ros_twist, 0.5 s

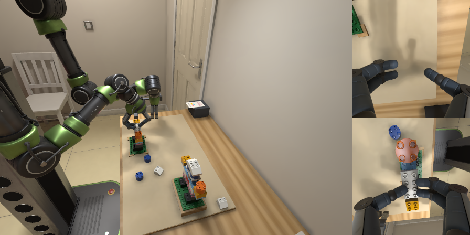R 384 28 128, -5 1 -100, -100 -7 5, 15, tips 0 -16 129, 12 17 131, -12 16 131. L 492 205 74, 0 0 -100, 19 98 0, 48, tips 0 33 129, 12 -32 130, -12 -32 131. Base. Camera 409 -617 601, 21 81 -55, 97 -22 5

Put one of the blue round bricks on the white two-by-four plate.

right_twist: {linear: {x: -0.005, y: -0.059, z: 0.061}, angular: {x: -0.02, y: -0.01, z: -0.29}}
right_gripper: {position: 0.047}
right_thumb: {thumb_x: 0.000, thumb_y: -0.034, thumb_z: 0.002}
right_index: {index_x: 0.000, index_y: 0.032, index_z: 0.000}
right_middle: {middle_x: 0.000, middle_y: 0.032, middle_z: 0.001}
left_twist: {linear: {x: 0.000, y: 0.000, z: 0.000}, angular: {x: 0.00, y: 0.00, z: 0.00}}
left_gripper: {position: 0.048}
left_thumb: {thumb_x: 0.000, thumb_y: 0.000, thumb_z: 0.000}
left_index: {index_x: 0.000, index_y: 0.000, index_z: 0.000}
left_middle: {middle_x: 0.000, middle_y: 0.000, middle_z: 0.000}
cmd_vel: {linear: {x: 0.000, y: 0.000}, angular: {z: 0.000}}
